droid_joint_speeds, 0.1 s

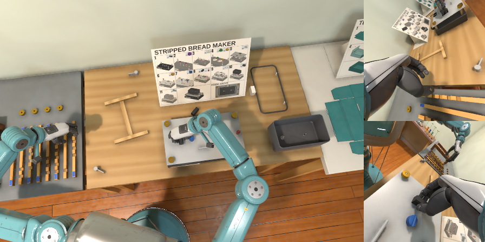R joints 100 23 -84 73 120 -75 -63, 538 -41 108, 0 2 -100, -33 95 1, 12, tips 14 31 124, 24 58 126, 7 59 125. L joints 111 100 -88 120 103 -64 -15, 419 402 143, 0 0 -100, -83 56 0, 35, tips 15 -22 124, 24 -72 125, 6 -72 125. Torso joints 213. Base. Camera 268 -124 1195, 31 8 -95, 26 -97 0

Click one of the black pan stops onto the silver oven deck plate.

[0.00, 0.00, 0.00, 0.00, 0.00, 0.00, -0.01, 0.86, 0.000, 0.000, 0.000, -0.005, 0.013, 0.001, 0.007, 0.012, 0.001, 0.00, -0.01, 0.00, 0.00, 0.00, 0.00, 0.01, 0.64, 0.000, 0.000, 0.000, 0.000, 0.000, 0.000, 0.000, 0.000, 0.000, 0.000, 0.000, 0.000, 0.00]
